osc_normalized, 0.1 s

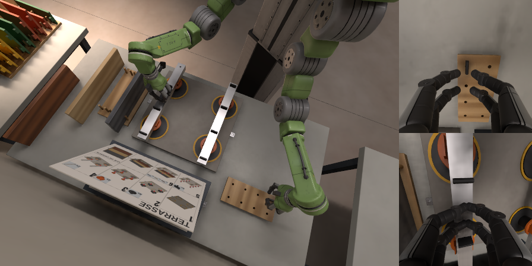R 458 -124 918, -10 18 -98, -48 85 21, 0, tips 19 -2 144, 18 7 146, -18 6 145, -18 -3 145. L 350 520 877, 0 -1 -100, 87 50 0, 18, tips 19 17 146, 18 -17 146, -18 -17 146, -18 16 146. Base. Camera 634 304 1691, -25 -23 -94, -79 61 6

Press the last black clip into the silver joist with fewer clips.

[0.000, 0.000, 0.000, 0.000, 0.000, 0.000, 0.99, 0.000, 0.000, 0.000, 0.000, 0.000, 0.000, 0.000, 0.000, 0.000, 0.000, 0.000, 0.000, 0.008, -0.001, -0.068, 0.006, 0.001, 0.007, 0.71, 0.000, 0.000, 0.000, 0.000, 0.000, 0.000, 0.000, 0.000, 0.000, 0.000, 0.000, 0.000, 0.000, 0.000, 0.000]
